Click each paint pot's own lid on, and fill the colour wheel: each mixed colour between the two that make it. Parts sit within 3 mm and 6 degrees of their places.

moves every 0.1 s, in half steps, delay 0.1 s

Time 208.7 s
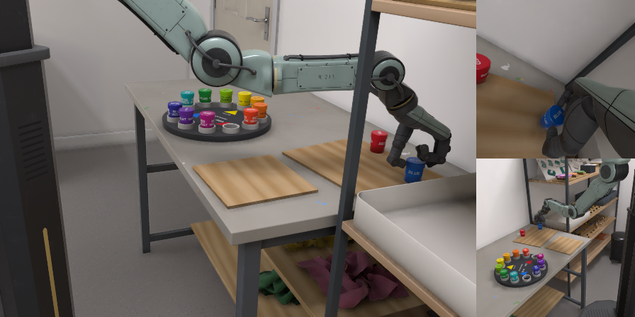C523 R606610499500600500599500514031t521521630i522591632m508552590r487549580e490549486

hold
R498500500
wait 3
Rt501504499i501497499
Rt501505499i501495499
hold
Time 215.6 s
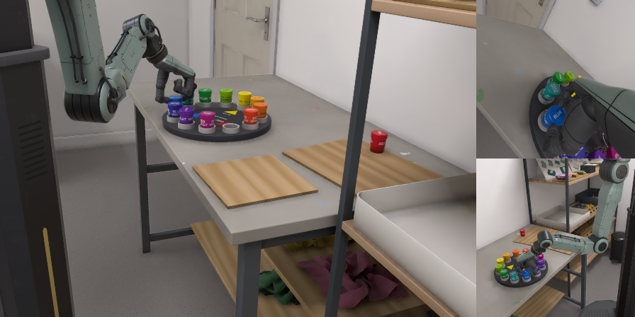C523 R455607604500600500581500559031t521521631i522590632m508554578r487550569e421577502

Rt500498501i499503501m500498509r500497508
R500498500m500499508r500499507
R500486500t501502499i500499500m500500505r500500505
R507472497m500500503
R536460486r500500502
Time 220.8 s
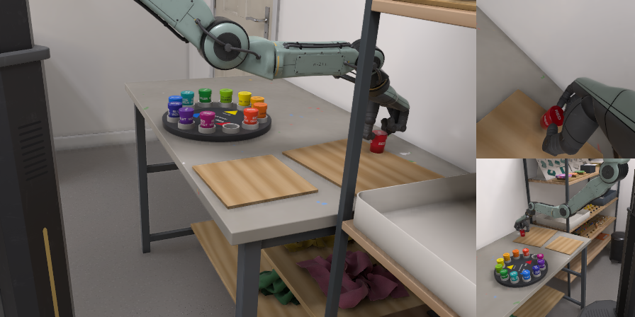C523 R598610546500600500583500556025t522525629i522585631m508552589r487548579e492544503

Rt500508499i501493497m500500496r500500496
R496500501t500509498i501492497
R474490506500498500500t501511496i501490497m500500496r500500496
R450478513500494500500m500500496r500500497
R437472516500490500500m500500496r500500497
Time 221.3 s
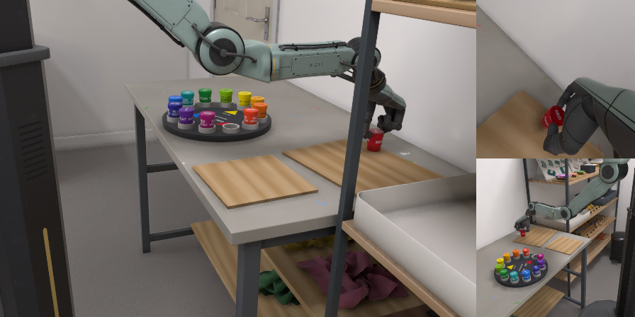C523 R592608547500600500582499558021t522527629i523583630m508552583r487549574e487550502

R428470518500488500500i502489497m500500496r500501497
R421468520500488502500m500500496r500501497
R415468521500488502500
R411466522500486502500m500501497r500501497
R406468525500486502500
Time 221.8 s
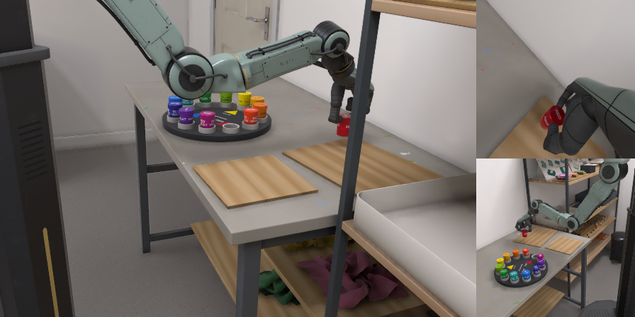C523 R570599552501600500574499567021t522528628i523584630m508553578r487550570e471562501

R406468525500486502500
R406470525500486502500m500501499r500502499
R406470523500486502500
R406474525499484504500
R404476525501484504500
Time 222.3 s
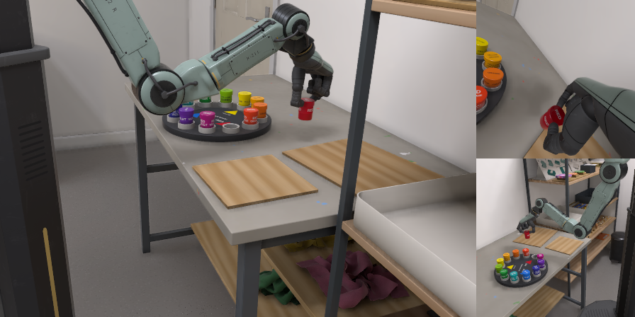C523 R541590559501600500564499577022t522528628i523584630m508554576r487552567e456570500

R404478525501486502500
R404482525500486502500
R401488526500486502500t502509497
R401496526500486502500
R404508525500486502500
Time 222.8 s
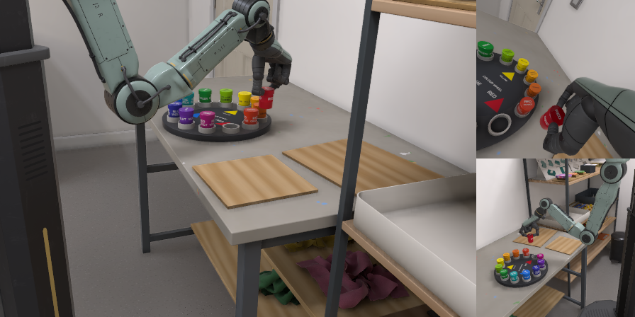C523 R514587565502600500554499584022t523528628i523584630m508554576r487552567e441575497

R406522523499486504500
R424546519501486502500
R447570514501486502500
R471556508500490502500
hold
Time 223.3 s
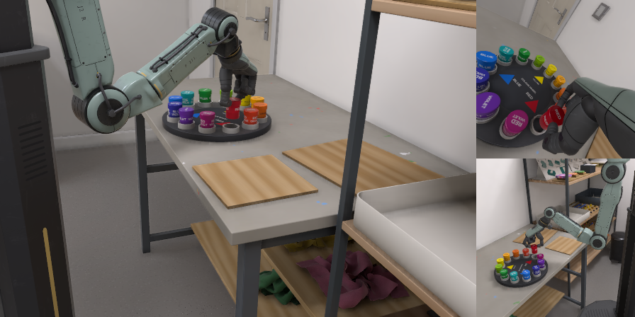C523 R499599568501600500544500590022t523528628i523584630m508554576r487552567e428578491

R498502500
hold
R500500500
hold
R502504500
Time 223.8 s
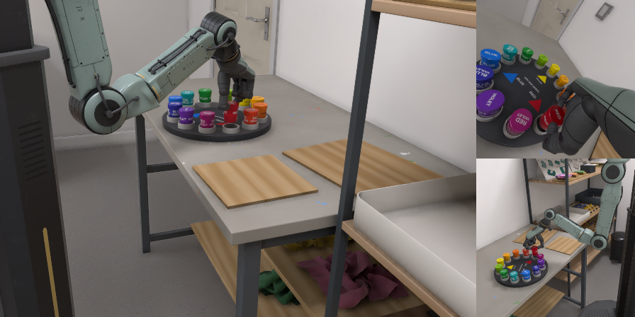C523 R499599568500600500544500590022t523528628i523584630m508554576r487552567e428578491

R502520500
R502534500
R500534498
R500526498
R500514500
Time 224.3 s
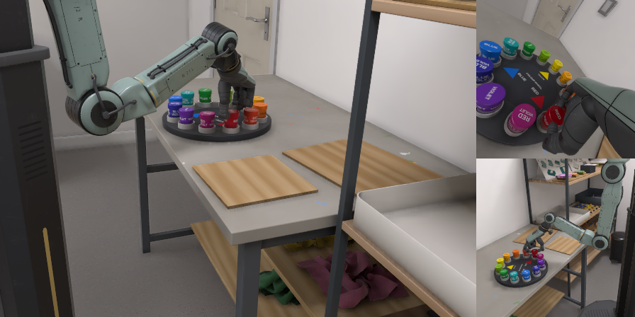C523 R499606568500600500544500590022t523528628i523584630m508554576r487552567e426578489

hold
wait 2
Rt500506499i501492498
Rt500502500i500497500
Rt500499500i500501500
hold
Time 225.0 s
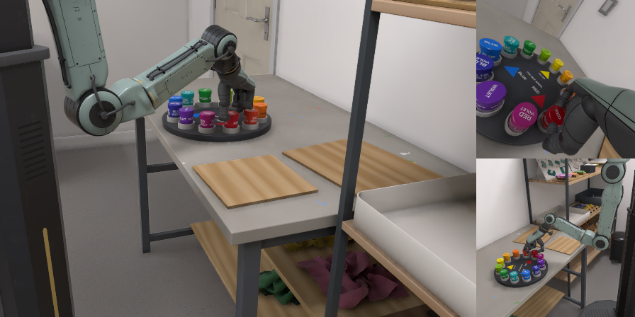C523 R499607568500600500544500590023t523527629i523584631m508554576r487552567e426578489

Rt500499499
Rt500499500i500501500
Rt500496500i500503500
Rt498494504i499506502m500499504r500498504
Rt498495503m500498508r500499506
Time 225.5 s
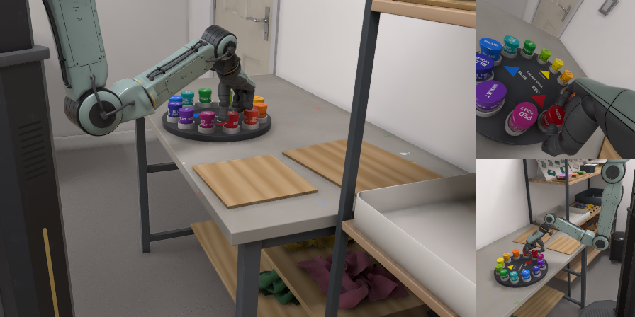C523 R499607568500600500544500590029t523523629i523589631m508554577r487552568e426578489

Rt499499501m500498509r500499506
R500496500m500500507r500499506
R500484500i500499500m500500506r500498505
R501468494r500498505
R507444471m500500502
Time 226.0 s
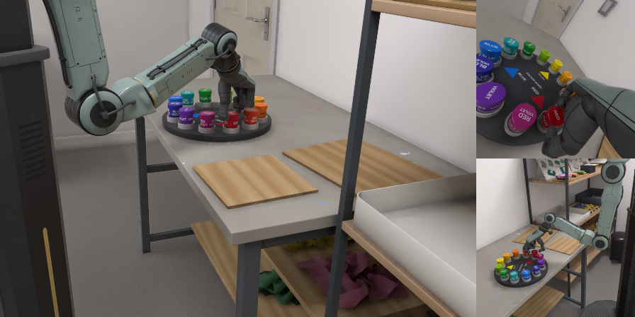C523 R499602567500600500544500590031t522522630i522591632m508552589r487548579e427578490

R512426449
R514420440
R514428442
R508458465
hold
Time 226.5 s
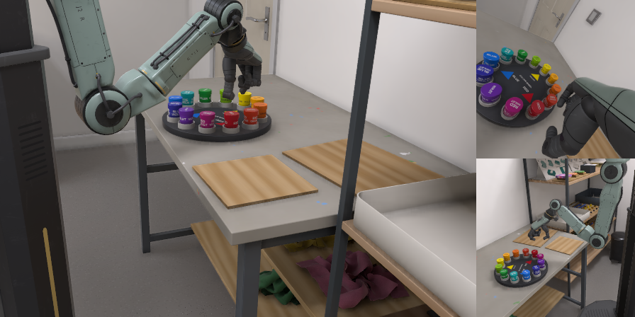C523 R502586554501600500544499590030t522522630i522591632m508552589r487548580e431577490

hold
hold
R500498500
hold
hold
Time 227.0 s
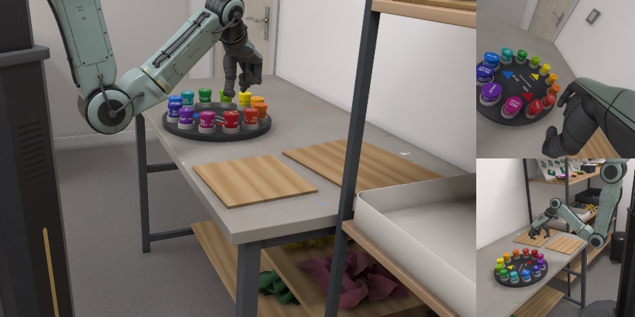C523 R502585554500600500544500590030t522522630i522591632m508552589r487548580e432577491

hold
hold
hold
hold
hold
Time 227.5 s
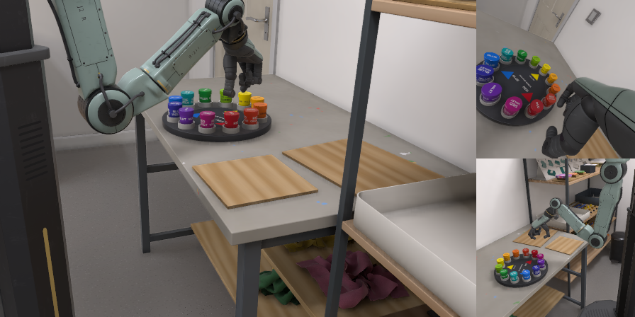C523 R502586554500600500544500590030t522522630i522591632m508552589r487548580e432577491

hold
hold
hold
hold
hold
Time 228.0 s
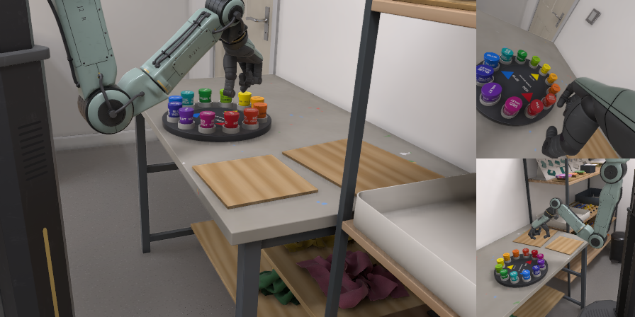C523 R502586554500600500544500590030t522522630i522591632m508552589r487548580e432577491

done
